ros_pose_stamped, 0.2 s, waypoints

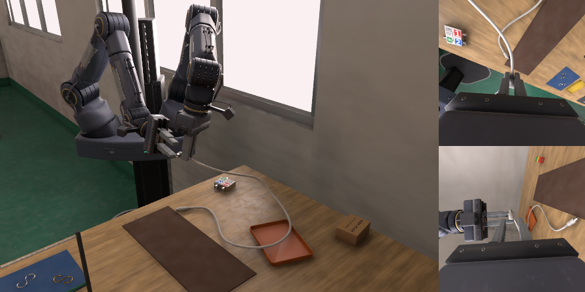R 522 203 185, 81 58 -10, 5 -24 -97, 26. L 562 247 185, 5 -23 -97, 91 -38 14, 9. Camera 1494 346 632, -91 -1 -41, -1 100 -2
right_pose: {position: {x: 0.5217, y: 0.2027, z: 0.1854}, orientation: {x: -0.694, y: 0.262, z: -0.372, w: 0.559}}
right_gripper: {position: 0.0258}
left_pose: {position: {x: 0.5625, y: 0.2467, z: 0.1848}, orientation: {x: 0.830, y: 0.545, z: -0.041, w: 0.113}}
left_gripper: {position: 0.0094}

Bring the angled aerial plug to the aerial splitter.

right_pose: {position: {x: 0.5408, y: 0.2181, z: 0.1839}, orientation: {x: -0.693, y: 0.234, z: -0.387, w: 0.561}}
left_pose: {position: {x: 0.5627, y: 0.2471, z: 0.1845}, orientation: {x: 0.831, y: 0.544, z: -0.039, w: 0.113}}
left_gripper: {position: 0.0000}
